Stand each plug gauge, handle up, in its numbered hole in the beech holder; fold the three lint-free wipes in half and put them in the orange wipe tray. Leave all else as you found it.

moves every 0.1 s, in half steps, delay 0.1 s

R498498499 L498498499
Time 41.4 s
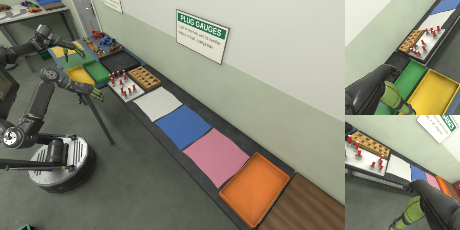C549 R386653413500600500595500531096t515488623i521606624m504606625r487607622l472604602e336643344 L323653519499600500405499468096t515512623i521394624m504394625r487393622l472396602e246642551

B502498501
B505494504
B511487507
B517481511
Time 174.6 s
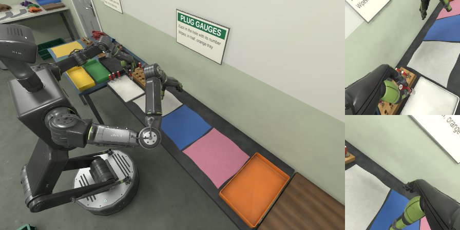C549 R495653424500600500577500564096t515488623i521606624m504606625r487607622l472604602e474643341 L428657484499600500402499479004t516464624i524448625m506443626r490457556l478458551e340642501

L532498566e515490500
L532498566e519488499
L531500564501498498500t499484494i499504498e521490497
L527514557e520502495
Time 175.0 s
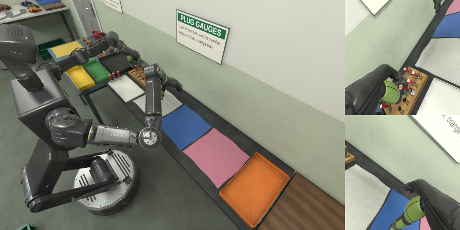C549 R495653424500600500577500564096t515488623i521606624m504606625r487607622l472604602e474643341 L436658499499600500402499479004t516464624i524448625m506443626r490457556l478458551e343640501

L523530547e516510494
L513544530
L505550512
L499548502
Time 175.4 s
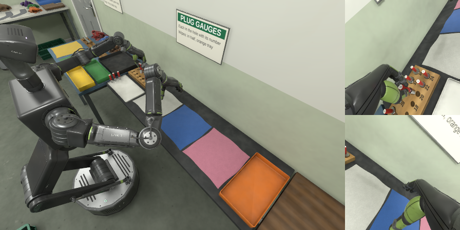C549 R495653424500600500577500564096t515488623i521606624m504606625r487607622l472604602e474643341 L441664510499600500402499479004t516464624i524448624m506443626r490457556l478458551e346641500

L498538499
L497526497
L499516498
Lt498485495m500513494
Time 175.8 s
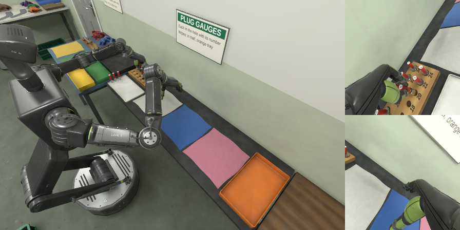C549 R494653424500600500577500564096t515488623i521606624m504606625r487607622l472604602e474643341 L441674510499600500402499479004t516464624i524448624m506443626r490457556l478458551e345646499

L499498498
hold
hold
hold
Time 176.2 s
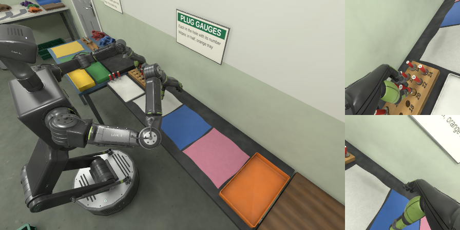C549 R495653424500600500577500564096t515488623i521606624m504606625r487607622l472604602e474643341 L441675510499600500402499479004t516465624i524448624m506442626r490457556l478458551e345646499

L497500497503500497500
L497502495507500496500
L495502495509500496500
L495502495507500496500
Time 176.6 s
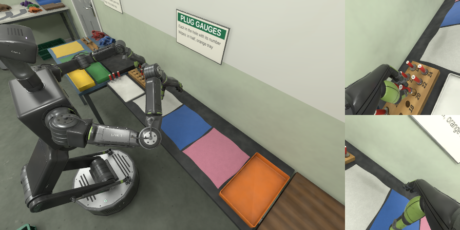C549 R495653424500600500577500564096t515488623i521606624m504606625r487607622l472604602e474643341 L441675510501600503402501479004t516465624i524448624m506442626r490457556l478458551e343647499

L497502497
L498502499t498484494i499503499m499513493
L498504499
L498504499
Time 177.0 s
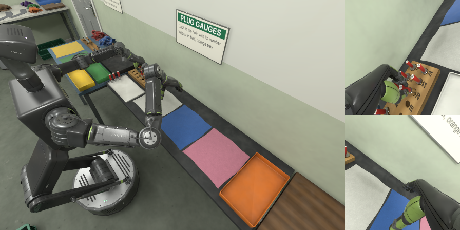C549 R494653424500600500577500564096t515488623i521606624m504606625r487607622l472604602e474643341 L441676509503600506402504479004t516465624i524448624m506442626r490457556l478458551e342648499

L499504498
L499506498
L499506498
L498508499
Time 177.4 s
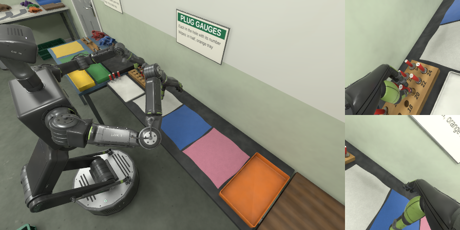C549 R495653424500600500577500564096t515488623i521606624m504606625r487607622l472604602e474643341 L440678509503600506402504479004t516464624i524448624m506442626r490457556l478458551e342649499

L500508500
L498508499
L499506498
L498504499
